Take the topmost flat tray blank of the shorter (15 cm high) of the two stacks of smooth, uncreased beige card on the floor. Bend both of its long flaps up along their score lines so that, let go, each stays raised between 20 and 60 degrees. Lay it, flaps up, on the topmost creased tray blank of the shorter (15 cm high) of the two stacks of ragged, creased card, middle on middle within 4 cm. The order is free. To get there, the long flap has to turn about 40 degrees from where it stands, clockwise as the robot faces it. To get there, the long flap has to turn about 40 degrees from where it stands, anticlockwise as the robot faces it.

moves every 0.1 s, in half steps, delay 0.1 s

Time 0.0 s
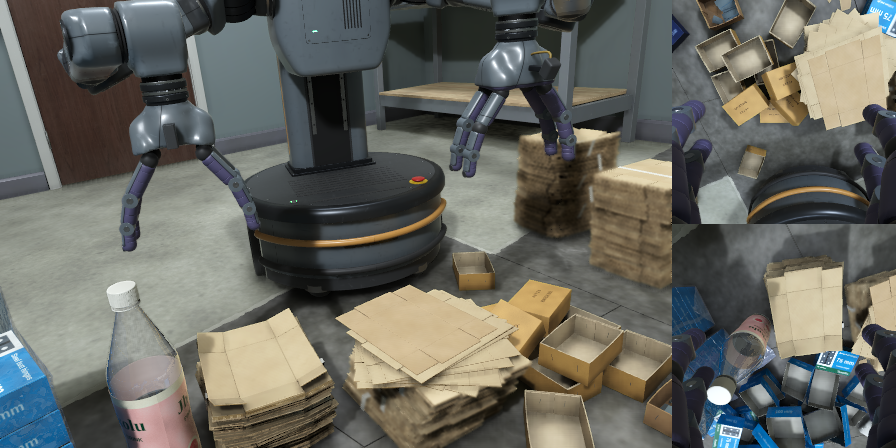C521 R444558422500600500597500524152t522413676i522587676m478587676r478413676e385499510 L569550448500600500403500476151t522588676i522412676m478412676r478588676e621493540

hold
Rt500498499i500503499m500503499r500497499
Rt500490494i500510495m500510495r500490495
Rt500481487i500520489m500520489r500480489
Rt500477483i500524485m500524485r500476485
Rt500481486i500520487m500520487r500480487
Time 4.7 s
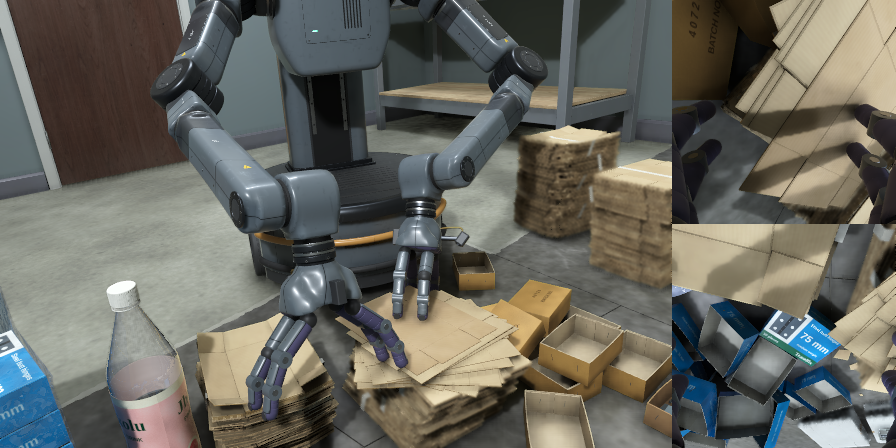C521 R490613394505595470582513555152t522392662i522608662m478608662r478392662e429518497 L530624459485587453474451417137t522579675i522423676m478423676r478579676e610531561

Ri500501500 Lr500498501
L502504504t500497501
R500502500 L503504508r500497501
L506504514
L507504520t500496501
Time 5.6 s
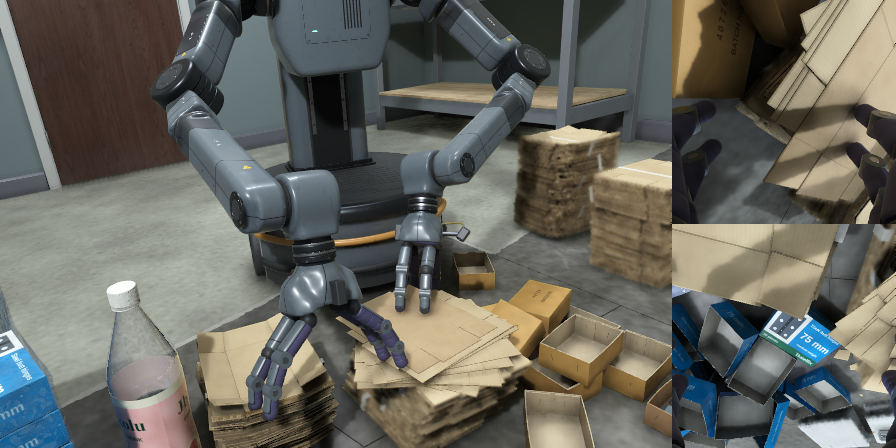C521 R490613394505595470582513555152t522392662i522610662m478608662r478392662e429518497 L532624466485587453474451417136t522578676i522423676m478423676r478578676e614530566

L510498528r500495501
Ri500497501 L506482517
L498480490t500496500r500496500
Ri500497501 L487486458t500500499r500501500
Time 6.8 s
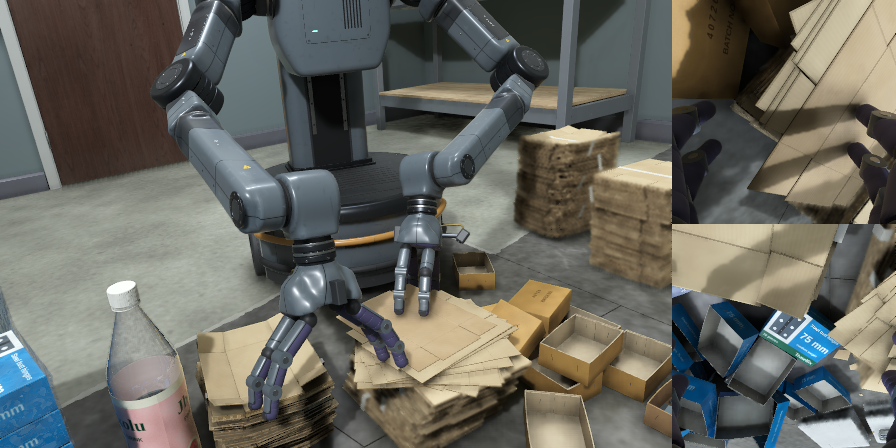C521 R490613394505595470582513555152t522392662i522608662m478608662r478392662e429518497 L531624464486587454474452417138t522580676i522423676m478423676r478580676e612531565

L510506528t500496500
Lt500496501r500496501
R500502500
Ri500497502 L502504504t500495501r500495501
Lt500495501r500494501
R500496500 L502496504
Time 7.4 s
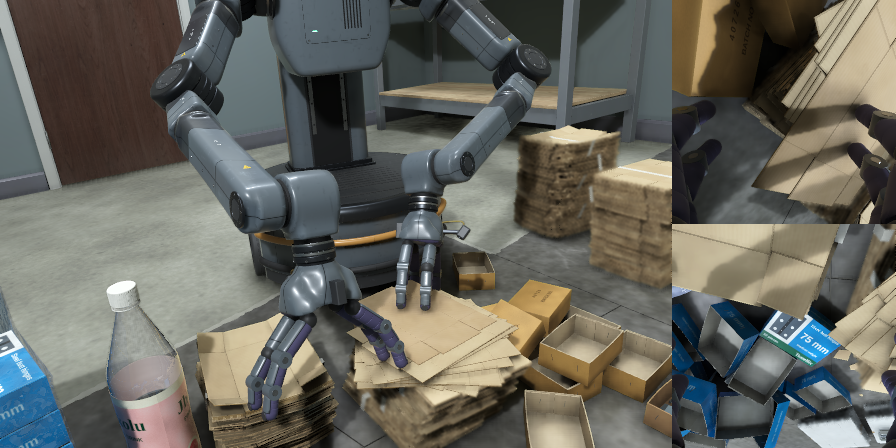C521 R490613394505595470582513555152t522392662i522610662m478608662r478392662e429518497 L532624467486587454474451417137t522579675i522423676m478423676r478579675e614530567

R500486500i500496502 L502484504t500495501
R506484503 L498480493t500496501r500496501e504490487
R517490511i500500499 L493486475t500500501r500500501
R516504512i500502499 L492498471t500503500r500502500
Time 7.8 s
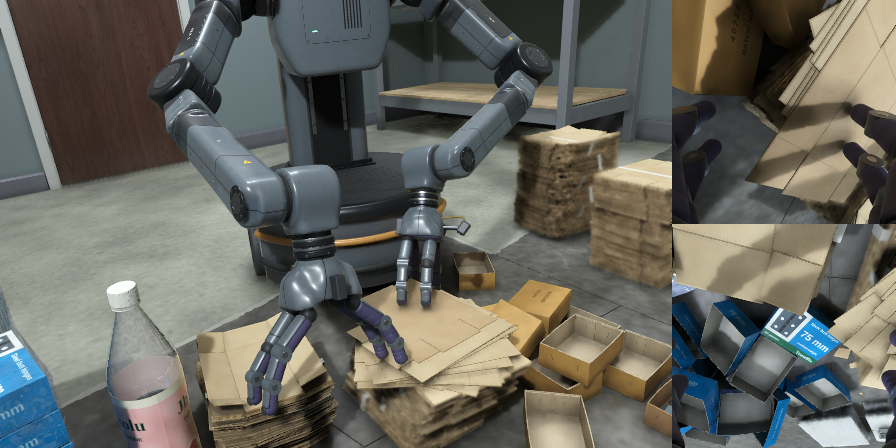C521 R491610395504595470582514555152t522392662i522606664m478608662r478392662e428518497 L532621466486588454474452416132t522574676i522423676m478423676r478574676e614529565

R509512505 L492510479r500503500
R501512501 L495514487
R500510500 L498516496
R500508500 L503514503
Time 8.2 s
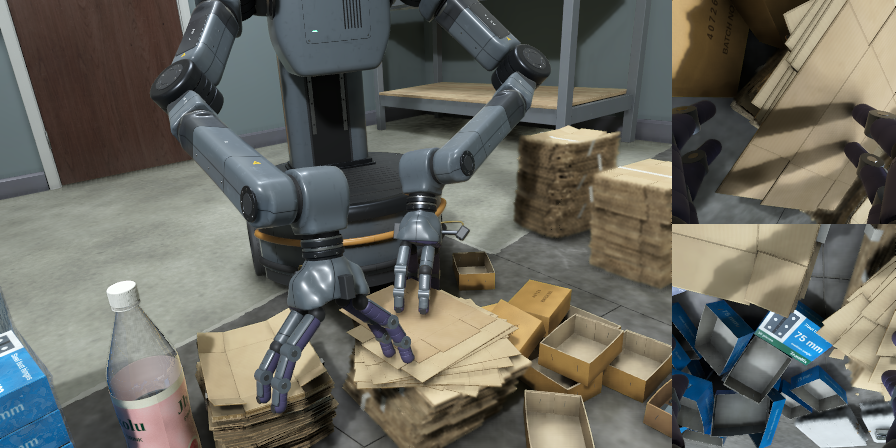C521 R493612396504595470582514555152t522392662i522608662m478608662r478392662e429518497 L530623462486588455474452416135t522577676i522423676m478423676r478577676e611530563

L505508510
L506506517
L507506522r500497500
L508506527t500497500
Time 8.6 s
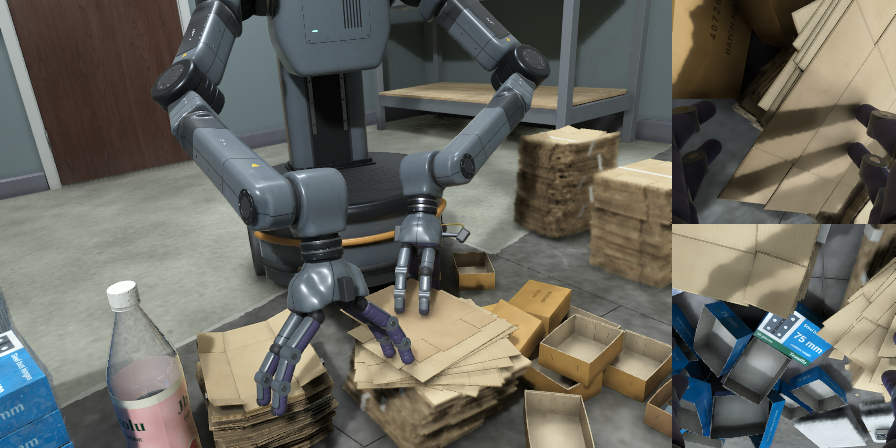C521 R493613396505595470582513555152t522392662i522609662m478608662r478392662e429519497 L531624464486587454474452416138t522580676i522423676m478423676r478580676e613530565

R500504500 L508504529r500496500
L510504534t500496501r500496501
L510504534t500496501r500496501
L510506528t500496501r500496501
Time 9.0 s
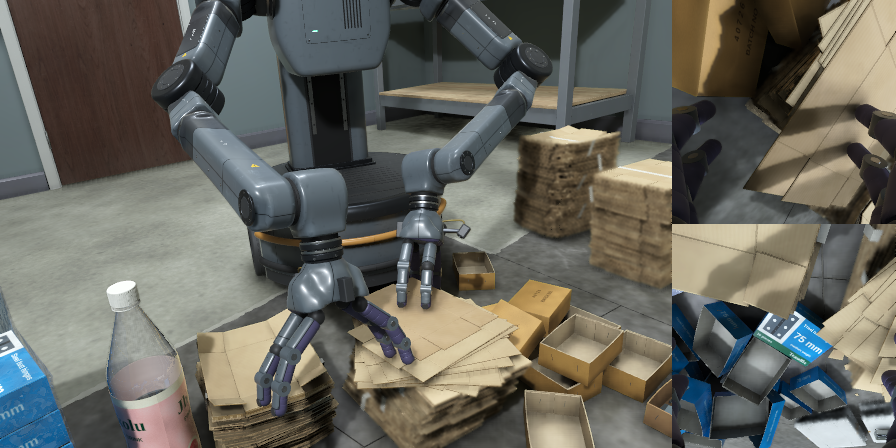C521 R493613396505595471582513555152t522392662i522609662m478608662r478392662e429519497 L533624470486587454474451417137t522579675i522423676m478423676r478579675e616529569

L507506522t500496501r500496501
Ri500498501 L505506518t500495501
Lr500495502
hold
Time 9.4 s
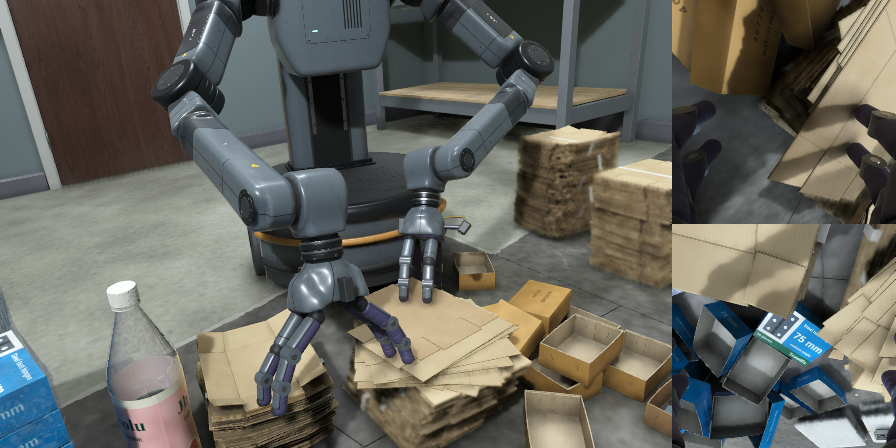C521 R493613396505595471582513555152t522392662i522609662m478608662r478392662e429519497 L534624474485587453474451417137t522579675i522423676m478423676r478579675e617528572

Lt500495501
Ri500497501 Lt500496501i500499500m500499500r500496501
L502496504t500504502i500490500m500490500r500506502
L502484504t500505502r500508501
L497484494500496500500t500508501r500508501
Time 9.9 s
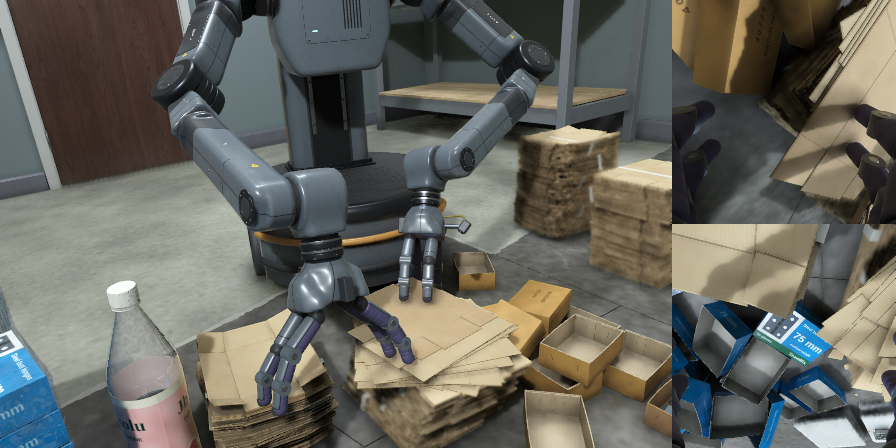C521 R493613396505595471582512555152t522392662i522608662m478608662r478392662e429519497 L534623474486588454474452416145t522580677i522416676m478416676r478582677e618528572

Ri500498501 L491494481496492502500t500506499r500504499
L489504474493490502500
L489506471492488500500r500500499
L490510475493490502500
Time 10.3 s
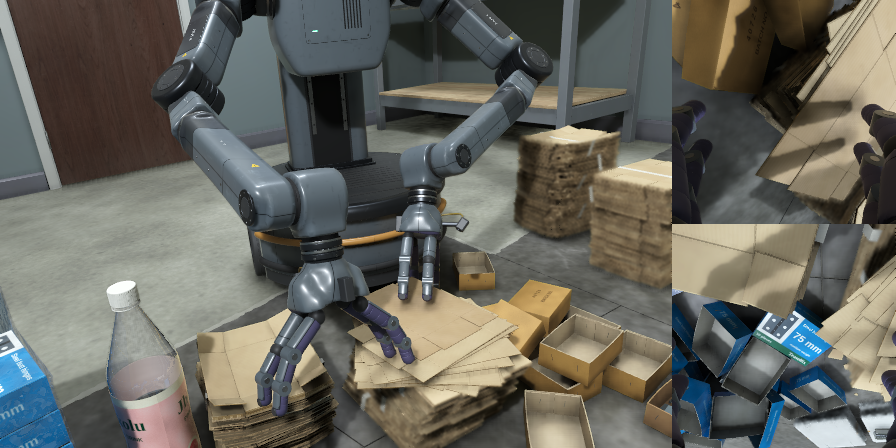C521 R493613396505595471582512555152t522392662i522608662m478608662r478392662e429519497 L533622469488586450480448417151t522587676i522413676m478413676r478587676e614531570

L492516485496494502500
L497518492497496500500
L500518497
L501514501
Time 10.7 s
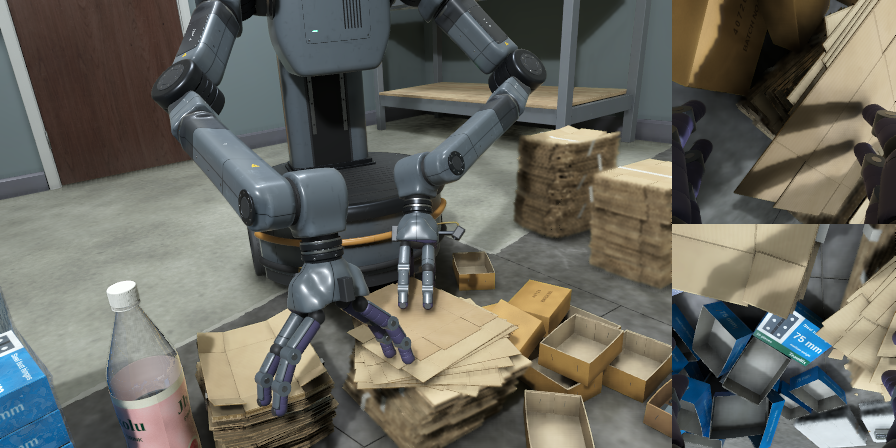C521 R493613396505595471582512555152t522392662i522608662m478608662r478392662e429519497 L531626466490584447484446417151t522588676i522413676m478413676r478587676e611533570

L502508507
Ri500499501 L502504513
L505504518
L507504522t500498501r500498501
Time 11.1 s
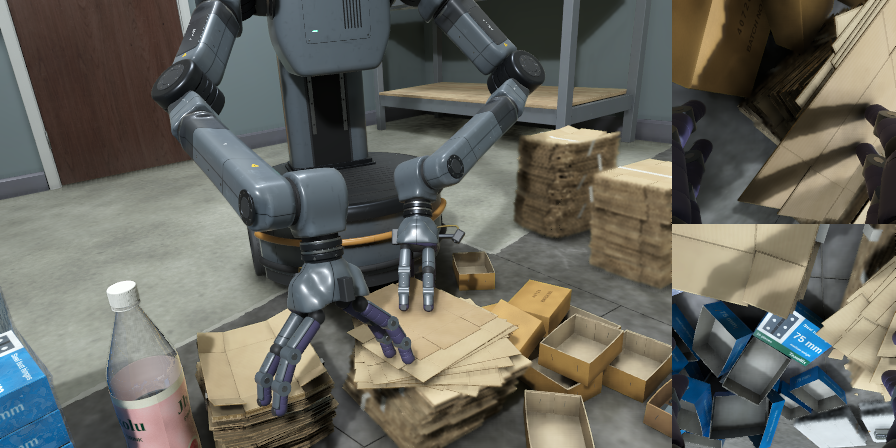C521 R493613396505595471582513555152t522392662i522609662m478608662r478392662e429519497 L532627468489584446484445418151t522589676i522413676m478413676r478589675e612533572

L508502524t500497501r500497501
L508502524
Ri500497502 L507502522t500496501
L507504520r500497501
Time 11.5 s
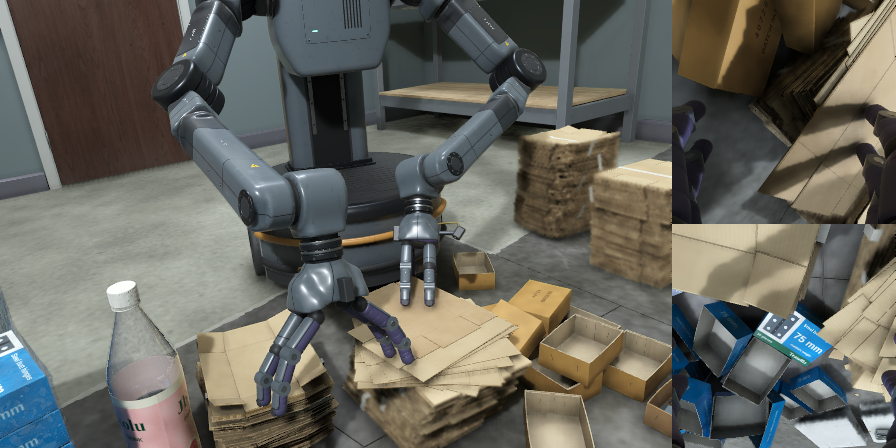C521 R493613396505595471582513555152t522392662i522609662m478608662r478392662e429519497 L533626472489584446484445418151t522589676i522413676m478413676r478589675e615532575

L505504515e509494502
L503504511r500497501
Lt500497501
Lt500497501
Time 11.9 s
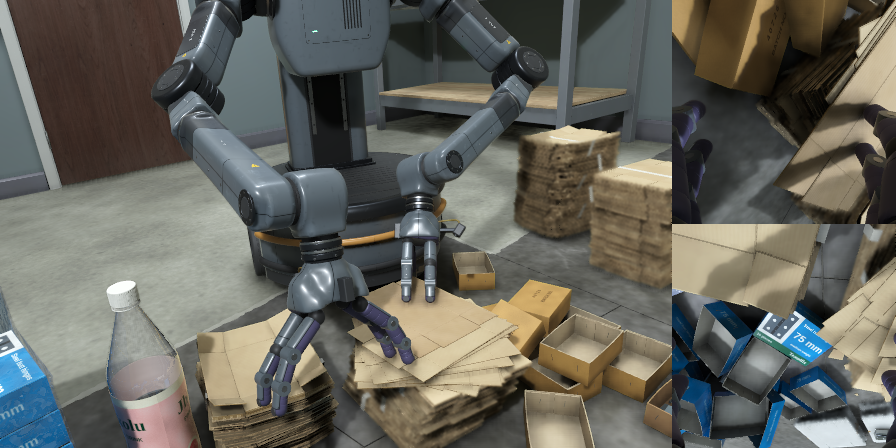C521 R493613396505595471582513555152t522392662i522609662m478608662r478392662e429519497 L534627475489583446484445418151t522588676i522413676m478413676r478588676e616532575

Ri500496502 Lr500497502
Li500501500m500501500
L502496504t500499501i500505500m500505500r500498501
L503484508t500499500r500499500
L503482506500500500500i500504500m500504500
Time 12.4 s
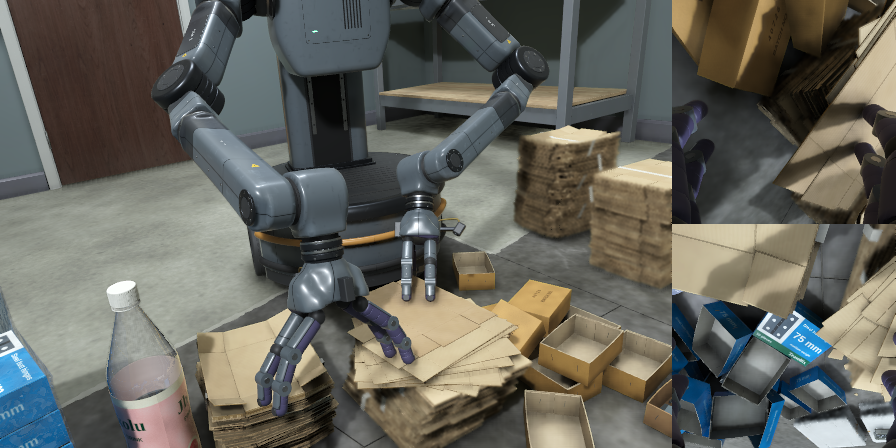C521 R493613396505595471582512555152t522392662i522609662m478608662r478392662e429519497 L534625476490584446484445418151t522587676i522417676m478417676r478587677e617531576

L500490500499502501500i500504500m500504500
L500498500499504501500i500504500m500504500
L500498500496504502500i500504500m500504500
L499498501494504503500i500504500m500504500
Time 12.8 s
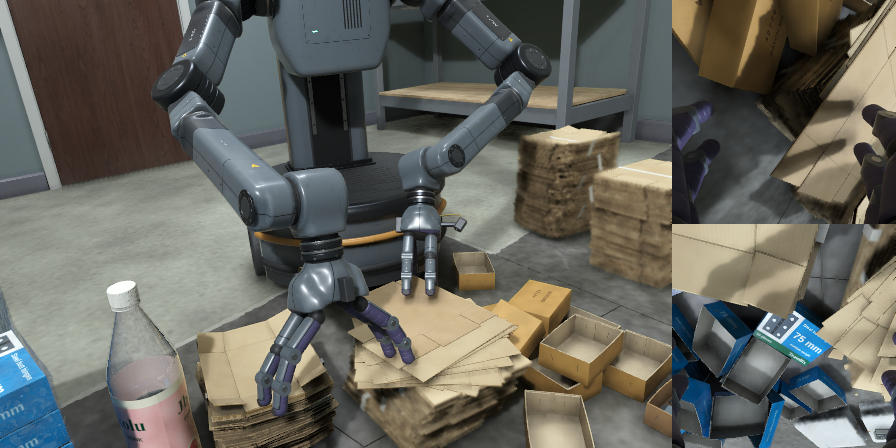C521 R493613396505595471582512555152t522392662i522608662m478608662r478392662e429519497 L534623476488583445483444419146t522587676i522422676m478422676r478587676e618530577

L499498501494504503500i500504500m500504500
L500496500494506500500i500504499m500504499
L500496500493506502500i500504499m500504499
L500498500494504503500i500504500m500504500
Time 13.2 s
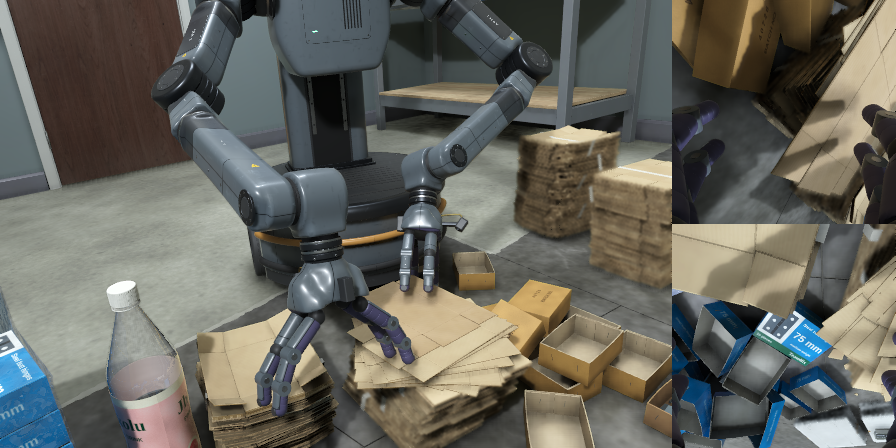C521 R493613396505595471582512555152t522392662i522608662m478608662r478392662e429519497 L534623476484580442480440423140t522587676i522428676m478428676r478587676e619529579

L500498500494504503500i500505500m500505500e497508521
L499498499494506503500i500506500m500506500e493514531
L500498500496506502500e493514529
L501498499496504502500i500505500m500505500
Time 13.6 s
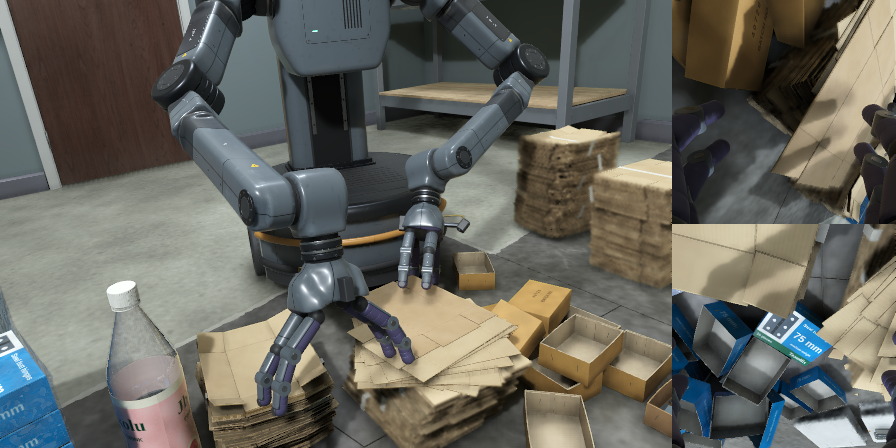C521 R493613396505595471582512555152t522392662i522608662m478608662r478392662e429519497 L534622475480577440478437426134t522587676i522433676m478433676r478587676e619531584

Ri500497502 L500498500494504503500i500506500m500506500
L501498499493504502500i500506500m500506500e501500514
L500498500493504502500i500506500m500506500
L499498501494506503500i500506500m500506500
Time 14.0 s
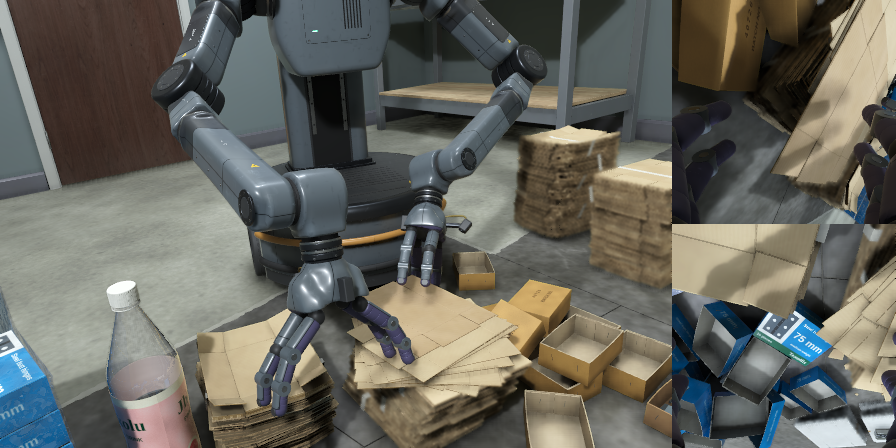C521 R493613396505595471582513555152t522392662i522609662m478608662r478392662e429518497 L534621475477574437477433429128t522587676i522440676m478440676r478587676e619531586

L500498500494506503500i500506500m500506500
L500496500494504503500i500506500m500506500
L500498500494504503500i500506500m500506500
L501498499496504502500i500505500m500505500
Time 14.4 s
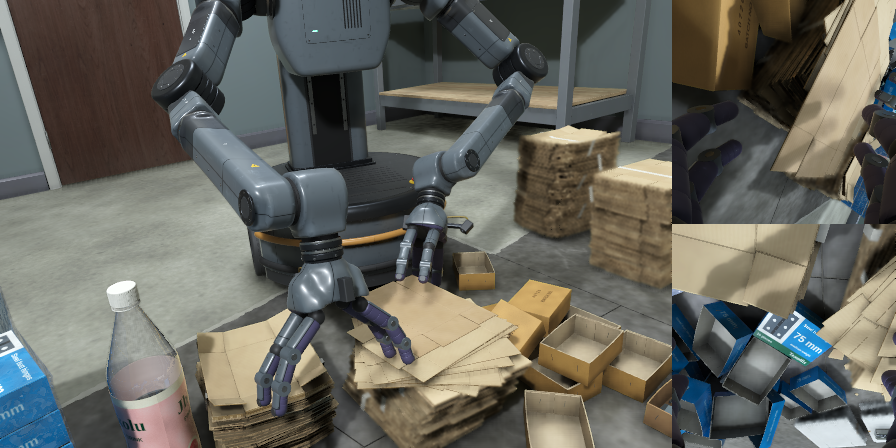C521 R493613396505595471582513555152t522392662i522609662m478608662r478392662e429518497 L533621475473571435476429433121t522587676i522447676m478447676r478587676e620530587

L500498500496506502500i500505500m500505500
L500496500494506503500i500505500m500505500e502500510
L500498500494504503500i500505500m500505500
L499498499493504502500i500505500m500505500
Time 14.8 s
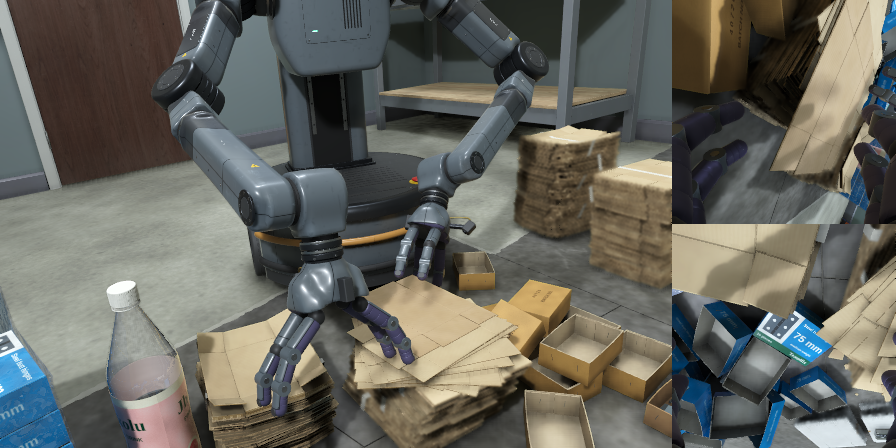C521 R493613396505595471582512555152t522392662i522609662m478608662r478392662e429519497 L533620475469568433475427437115t522587676i522453676m478453676r478587676e621530589

L499498499493504502500i500505500m500505500e498504511
L500498500494506503500i500505500m500505500e498504514
L500498500494506503500i500505500m500505500
L500498500496504502500i500505500m500505500
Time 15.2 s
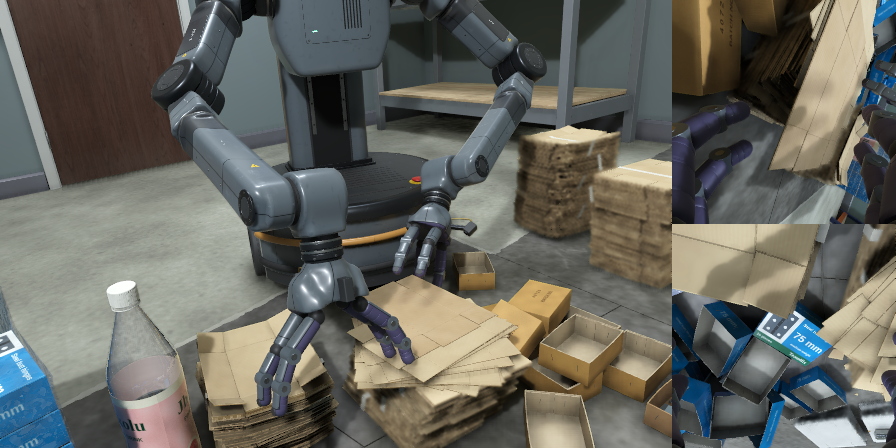C521 R493613396505595471582513555152t522392662i522609662m478608662r478392662e429519497 L533619475466564432474423441109t522587676i522458676m478458676r478587676e621530591

L501498499496504502500i500505500m500505500e500500508
L501498499494504503500i500505500m500505500e499502510
L500498500494504503500i500505500m500505500
L500498500493506502500i500505500m500505500e502498504
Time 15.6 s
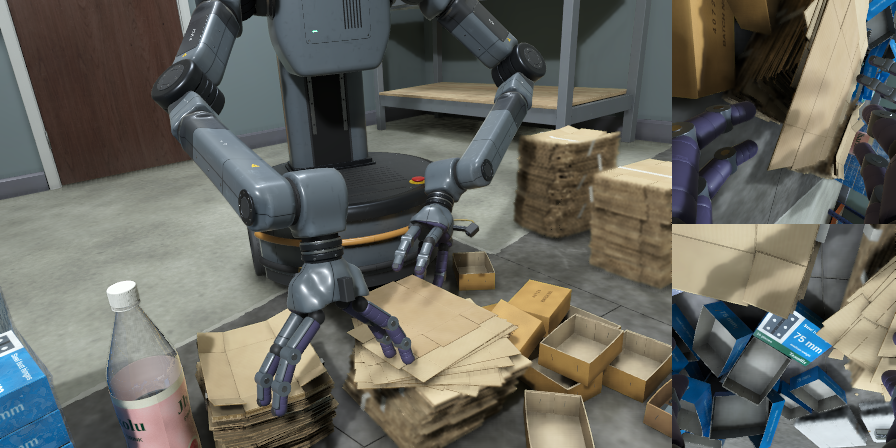C521 R493613396505595471582513555152t522392662i522609662m478608662r478392662e429519497 L533619475462561430473421445104t522587676i522464676m478464676r478587676e621530592

L500498500493506502500i500505500m500505500
L500498500494504503500i500505500m500505500
Ri500496503 L500498500496504502500i500505500m500505500e503498500
L500498500496506502500i500505500m500505500e503498500
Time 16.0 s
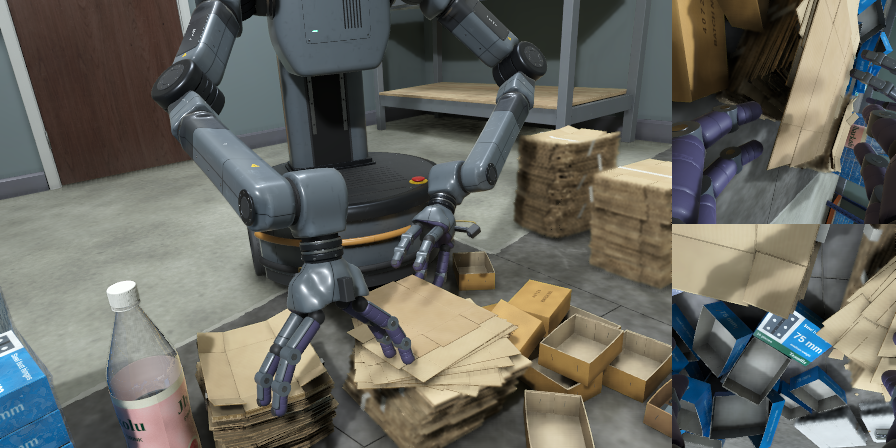C521 R493613396505595471582513555152t522392662i522609662m478608662r478392662e429519497 L533618475459557429472418450098t522587676i522470676m478470676r478587676e621529592

L500498500494506503500i500505500m500505500
Ri500496502 L501498499494504503500i500504500m500505500
L499498499494504503500i500505500m500505500
L499496499494506503500i500504500m500504500
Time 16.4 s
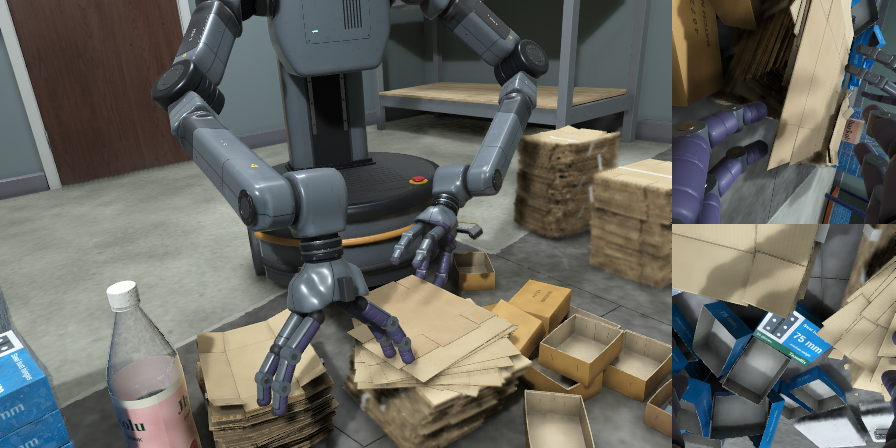C521 R493613396505595471582512555152t522392662i522608662m478608662r478392662e429519497 L533617474455554428472416454093t522587676i522475676m478476676r478587676e622528591

L500498500494506503500i500504500m500504500
L501498499496504502500i500504500m500504500
L500498500496502502500i500504500m500504500
Li500504500m500504500
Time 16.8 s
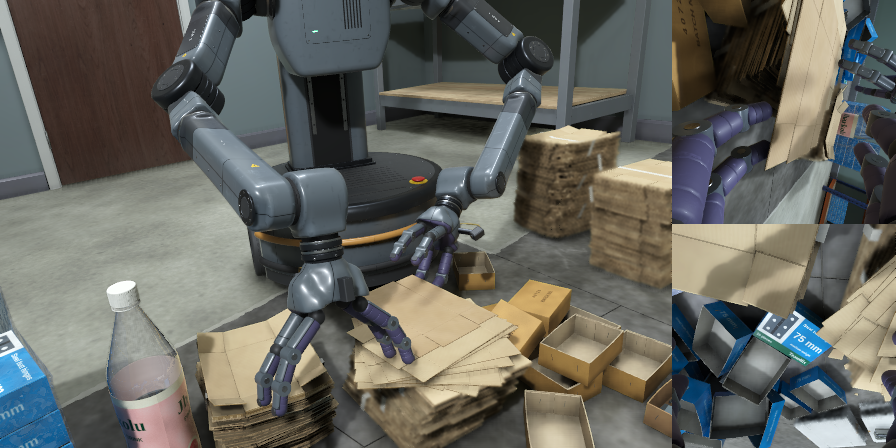C521 R493613396505595471582512555152t522392662i522608662m478608662r478392662e429519497 L533617474452550428472413458088t522587676i522480676m478480676r478587676e624526589

L499500501500502500500i500504500m500504500
L500500500i500504500m500504500
Li500505500m500505500
Li500505500m500505500
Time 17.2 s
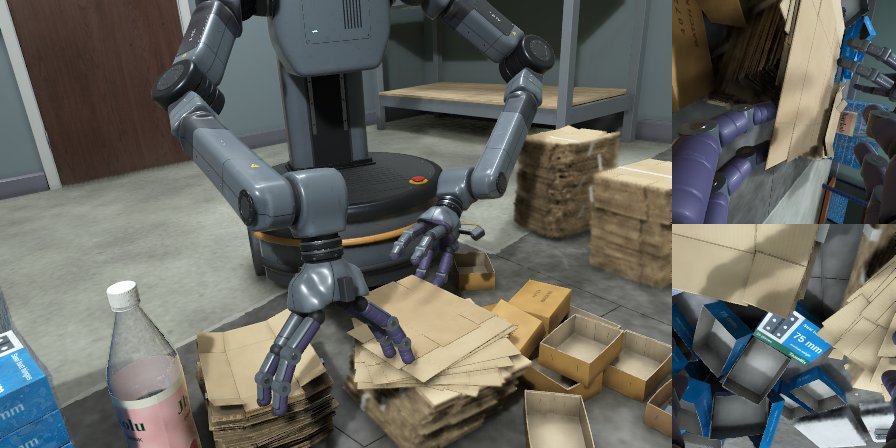C521 R493613396505595471582512555152t522392662i522608662m478608662r478392662e429519497 L533617474451550428472413459083t522587676i522485676m478485676r478587676e624526588

Ri500497502 Li500505500m500505500
Li500505500m500505500
Li500505500m500505500
Li500505500m500505500
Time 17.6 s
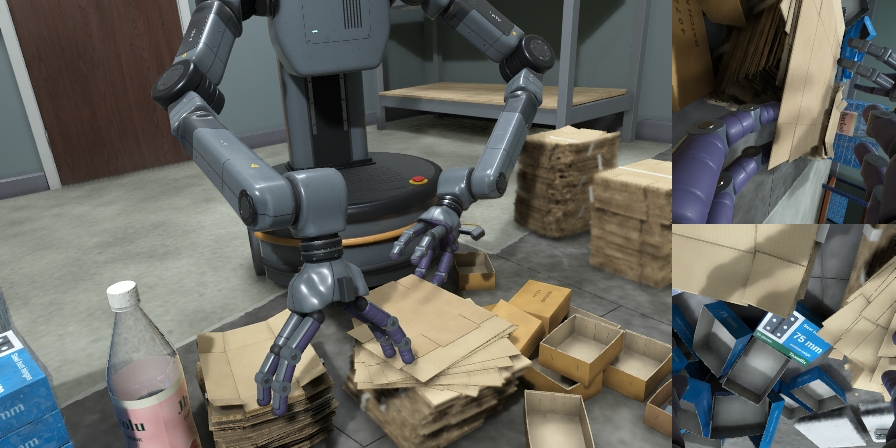C521 R493613396505595471582512555152t522392662i522608662m478608662r478392662e429519497 L533617474451550428472413459077t522587676i522491676m478491676r478587676e624526588

Lt500486501i500504498m500504498r500495501
Lt500476501i500509495m500510495r500486504
Lt500482499i500501500m500501500r500496499
L501500501t500487499r500499498
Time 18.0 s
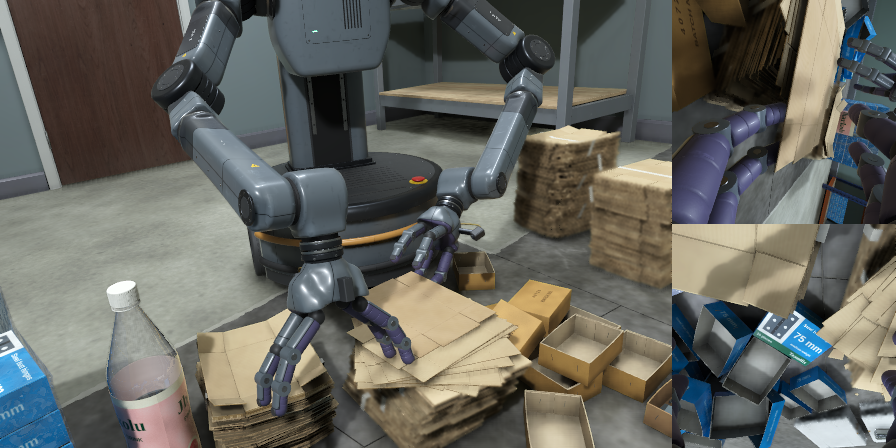C521 R493613396505595471582512555152t522392662i522608662m478608662r478392662e429519497 L533617474451550428472413459049t522566677i522498673m478498673r478578678e624526588

L504500504t500490500i500497503r500502498
L512500508t500490500r500497499
L519500512t500492500r500496500
L522500515t500495500r500496500
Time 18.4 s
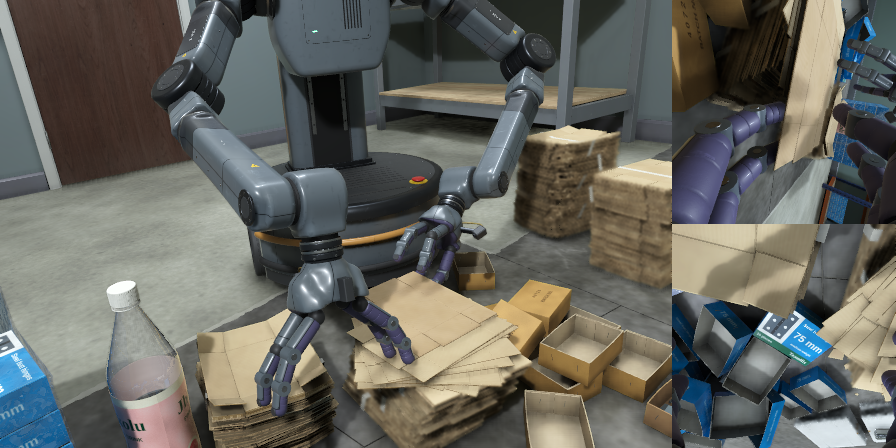C521 R493613396505595471582512555152t522392662i522609662m478608662r478392662e429519497 L535617476451550428472414458041t522555676i522494676m478495675r478577676e626524590

L520500513t500495500r500496500
L513502509t500495500r500496500
L509502505t500495500r500496500
Lt500495500r500496500
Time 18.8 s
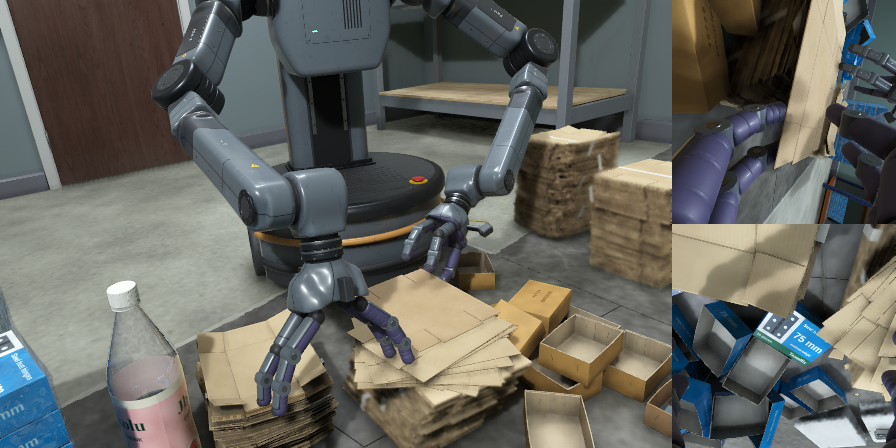C521 R493613396505595471582512555152t522392662i522609662m478608662r478392662e429519497 L538617478451550428472413459035t522549676i522494676m478495676r478573676e628522591

L501498501t500495500r500495500
Lt500495500r500495500
L500500500t500495500r500495500
Lt500495500r500495500
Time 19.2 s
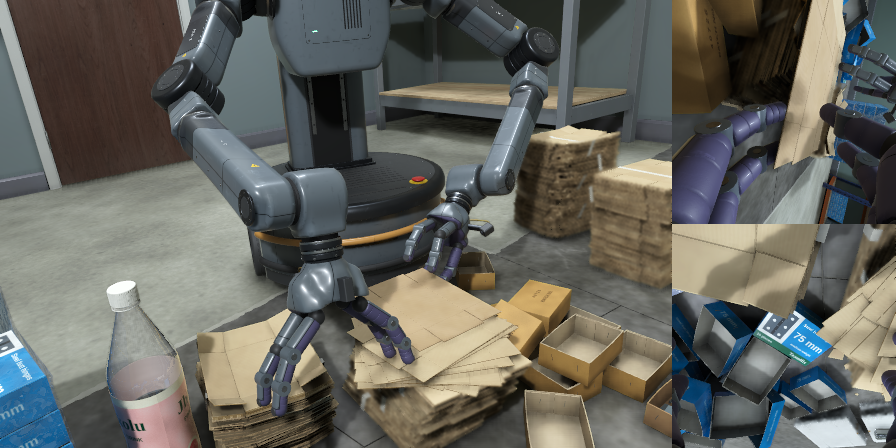C521 R493613396505595471582513555152t522392662i522609662m478608662r478392662e429519497 L539617478451550428472414459029t522543676i522494676m478495676r478567676e628522591

Lt500495500r500495500
Lt500495500r500495500
Lt500495500r500495500
Lt500495500r500495500
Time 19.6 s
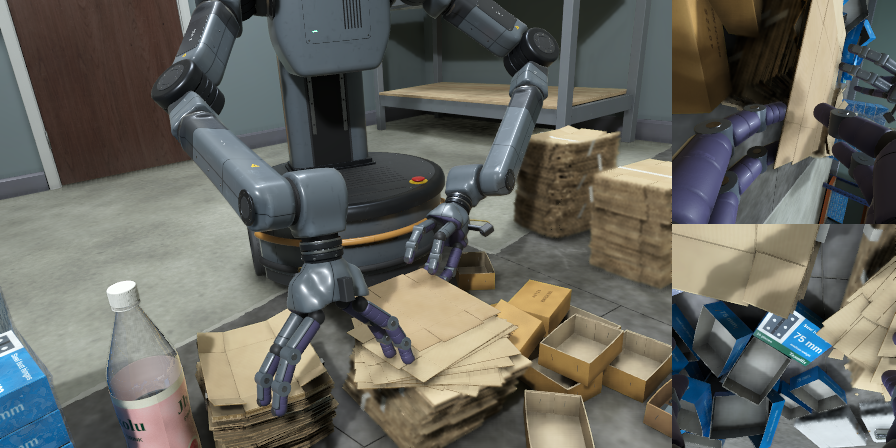C521 R493613396505595471582512555152t522392662i522609662m478608662r478392662e429519497 L539617478451550428472413459023t522536676i522494676m478495676r478561676e628522591

Lt500495500r500495500
Lt500494500r500495500
Lt500494500r500495500
Lt500494500r500495500
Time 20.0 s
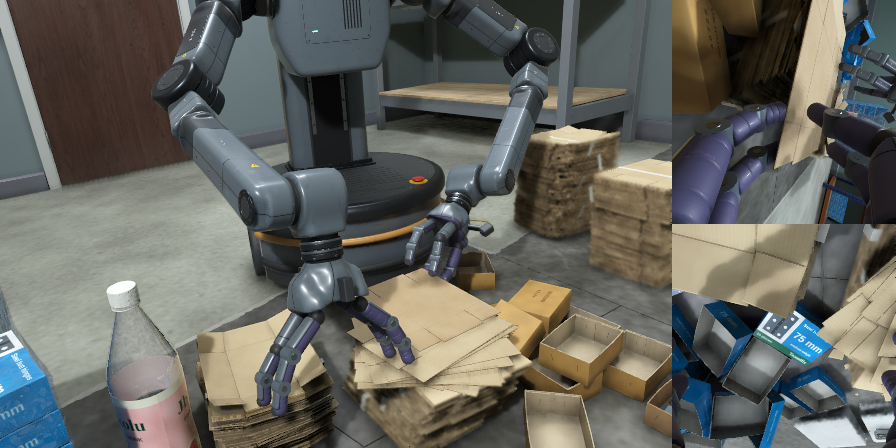C521 R493613396505595471582512555152t522392662i522609662m478608662r478392662e429519497 L538617478451550428472413459016t522529676i522494676m478495676r478555676e628522591

Lt500494500r500495500
Lt500494500r500495500
Lt500494500r500495500
Lt500494500r500495500
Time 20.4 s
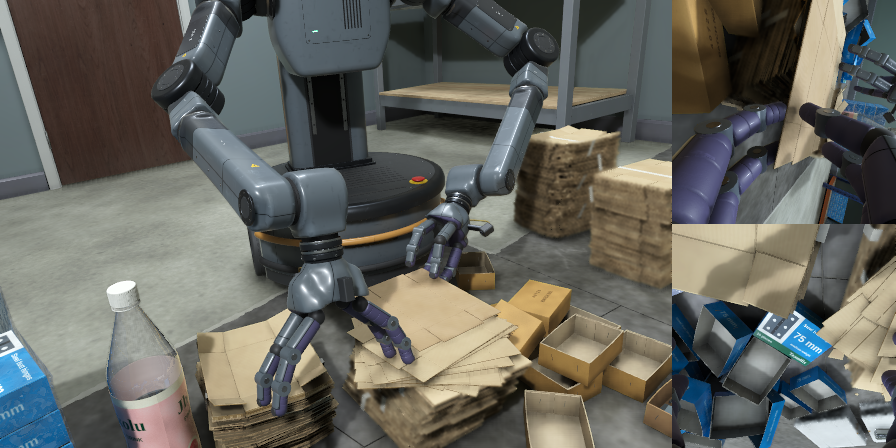C521 R493613396505595471582512555152t522392662i522609662m478608662r478392662e429519497 L538617478451550428472413459008t522522676i522494676m478495676r478550676e628522591

Lt500494500r500495500
Ri500496501 Lt500494500r500495500
Lt500494500r500495500
Lt500499500r500495500
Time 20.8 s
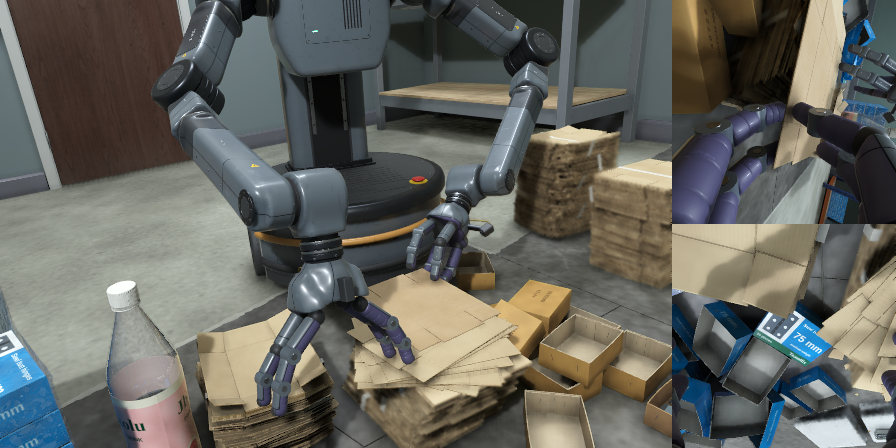C521 R493613396505595471582512555152t522392662i522607663m478608662r478392662e429519497 L538617478451550428472413459002t522515677i522494676m478494676r478544676e628522591

Ri500498501 L500502500r500495500
Lr500495500
Ri500499501 L500502500r500495500
Lr500495500
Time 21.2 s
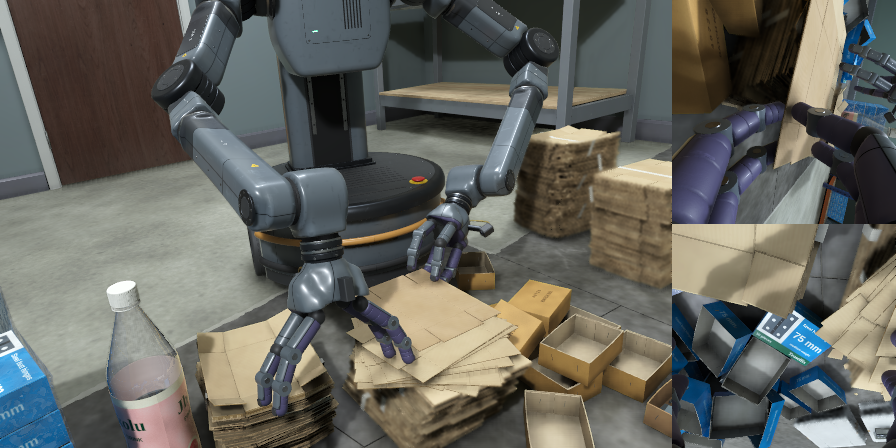C521 R493613396505595471582512555152t522392662i522607663m478608662r478392662e429519497 L539617478451550428472413459003t522516677i522493676m478494676r478538676e628522591

Ri500499501 L501502501r500495500
Ri500499501 L503502506r500495500
L506500511r500495500
L506498511r500495500
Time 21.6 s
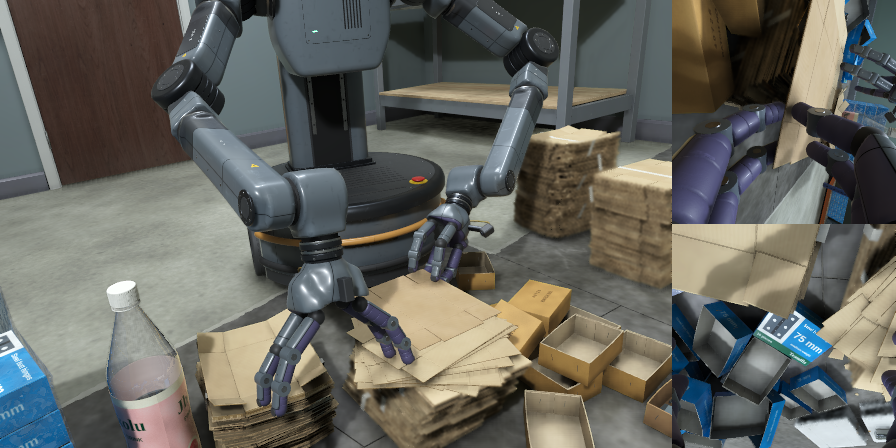C521 R493613396505595471582512555152t522392662i522608662m478608662r478392662e429519497 L539617480451550428472413459003t522516677i522493676m478494676r478533676e628521592

L506500511r500495500
L503502508r500495500
Lr500495500
L500500500r500495500
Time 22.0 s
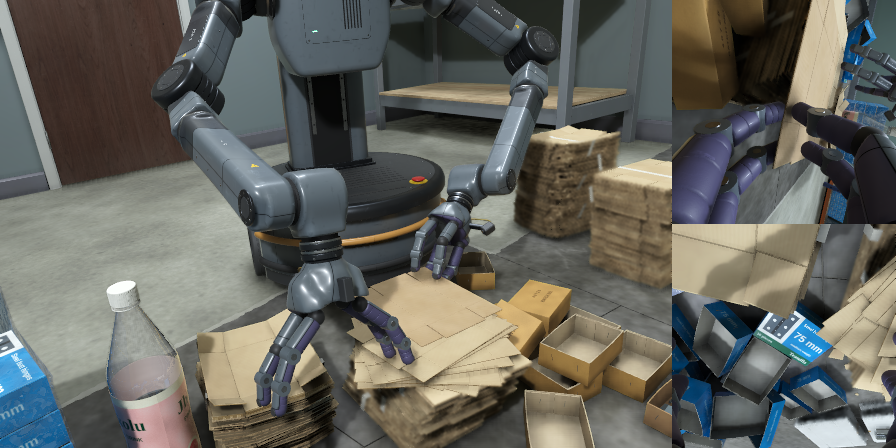C521 R493613396505595471582513555152t522392662i522609662m478608662r478392662e429519497 L540617481451550428472413459003t522516676i522493676m478494676r478527676e629521593

Lr500495500
Lt500498499i500497499m500497500r500491500
R500494503 Lt500504499i500485499m500486500r500495500
R500480506 Li500483499m500487500
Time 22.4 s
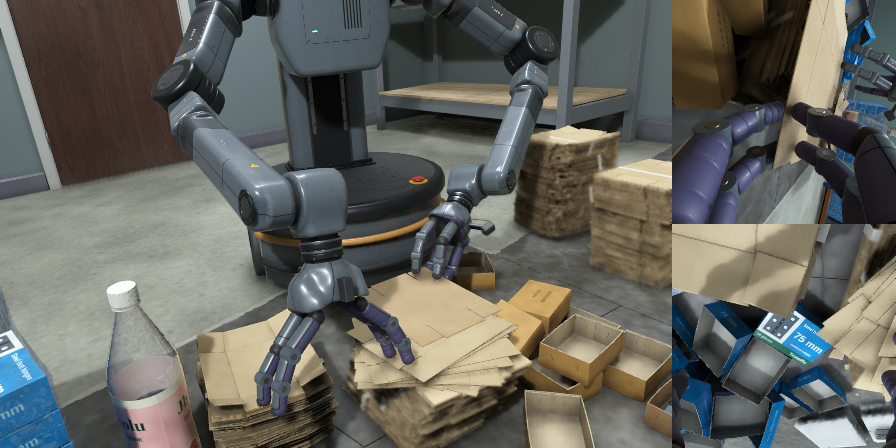C521 R493612396505595470582513555152t522392662i522608663m478608662r478392662e429519497 L540617481451550428472413459007t522516676i522490676m478491676r478519676e629521593

R505476524i500499500 Lt500504500i500489500
R512484549i500501499 Li500497500
R516494569 Li500502501
R517498573
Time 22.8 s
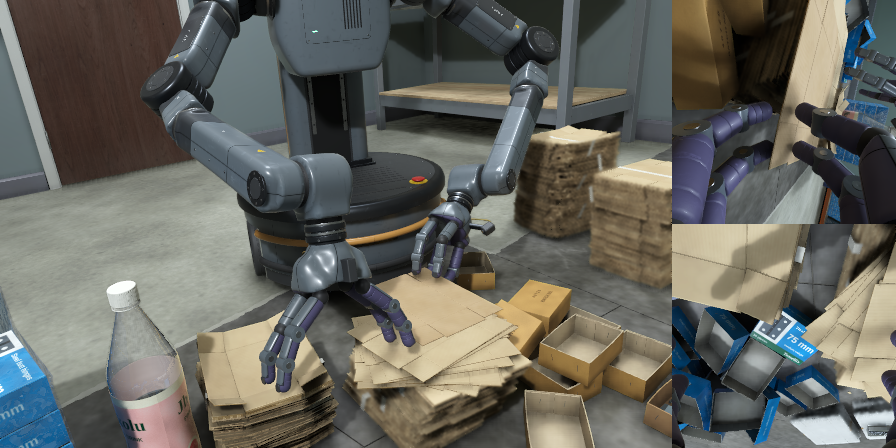C521 R495609406504595469582514555152t522392662i522608662m478608662r478392662e421519500 L540617481451550428472413459021t522520676i522480676m478481676r478519676e629521593

R519498571 L501498496500502500500t500499500
R517500570 L504498490500504500500
R514502562 L506500484500508500500
R511506548 L508500483500510500500
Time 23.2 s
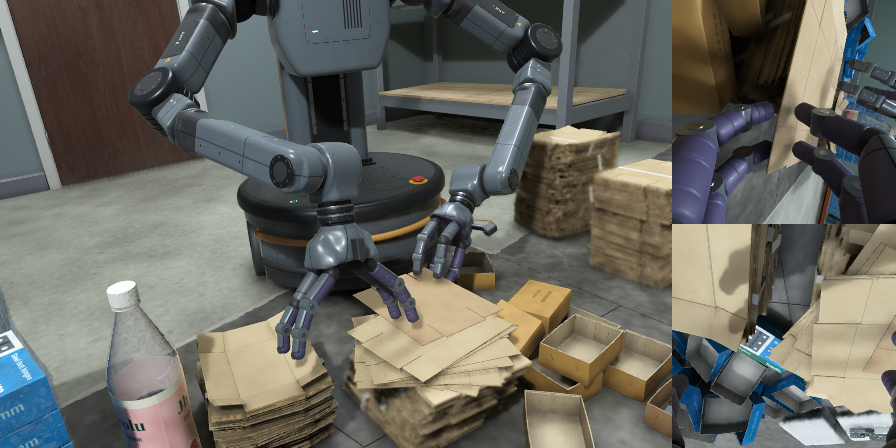C521 R499608421504595469582514555152t522392662i522608662m478608662r478392662e414521504 L540617479449550430471413460019t522519676i522481676m478481676r478519676e630518587

R509508538 L512498478500510500500
R507510525 L510498477500512500500
R503516511 L512500475500514500500
R502516504 L510500477503512500500
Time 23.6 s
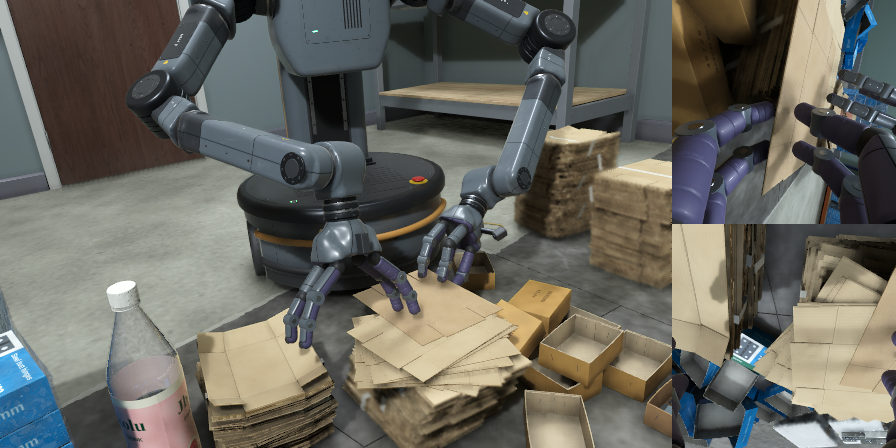C521 R500611427504595470582514555152t522392662i522608662m478608662r478392662e413523506 L543617474443549434467413463018t522519676i522481676m478481676r478519676e632510574

R500512500500498500500 L509498481501510499500e500464443
L505498488
R500506500
hold
